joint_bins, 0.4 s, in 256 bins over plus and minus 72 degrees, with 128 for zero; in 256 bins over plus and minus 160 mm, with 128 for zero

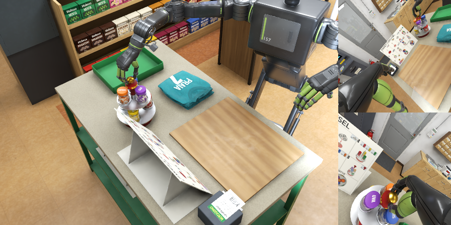R joints 88 57 -73 73 -115 72 -148, 616 -440 1067, 1 0 -100, 96 -29 0, 27, tips 15 26 124, 23 69 126, 6 67 125, -10 40 66, -21 39 60. L joints 94 61 -56 99 98 -90 1, 466 269 1202, -1 0 -100, -77 64 1, 96, tips 15 12 123, 21 -106 124, 4 -106 125, -13 -107 122, -28 -104 102. Torso joints 439. Base. Camera 1328 367 1955, -53 -44 -73, -60 80 -6

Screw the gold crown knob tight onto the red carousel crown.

133 106 121 113 101 170 206 23 129 137 125 129 124 127 128 124 127 128 128 124 129 129 125 128 128 128 128 128 128 128 255 128 128 128 128 128 128 128 128 128 128 128 128 128 128 128 128 128 128 128
